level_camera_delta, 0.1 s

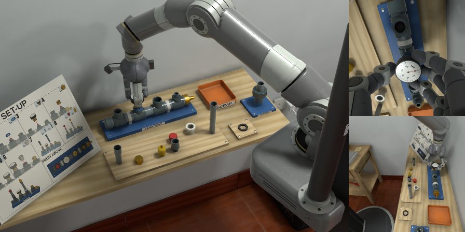R -145 1279 1463, 0 100 0, -15 0 99, 43, tips 0 -31 176, 30 17 176, 0 35 178, -30 16 176. Base. Camera 1395, -1 68 73, 100 1 0

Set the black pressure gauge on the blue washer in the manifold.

R499500503500554500485t500522492i500495499m500476494r500500500 B500500500
